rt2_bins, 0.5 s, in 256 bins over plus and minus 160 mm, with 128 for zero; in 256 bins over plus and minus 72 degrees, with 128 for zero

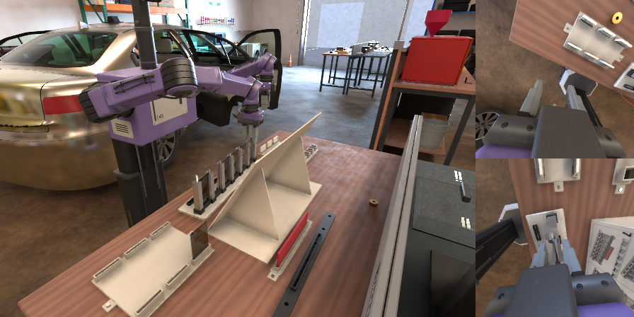R 401 157 124, 1 1 -100, 100 2 1, 30. L 331 470 182, 0 0 -100, 17 -99 0, 46. Base. Camera 837 -738 537, -43 78 -45, 88 48 -1

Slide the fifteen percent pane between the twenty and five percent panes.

0 138 72 163 127 128 126 175 128 128 128 128 128 128 131 128 128 128
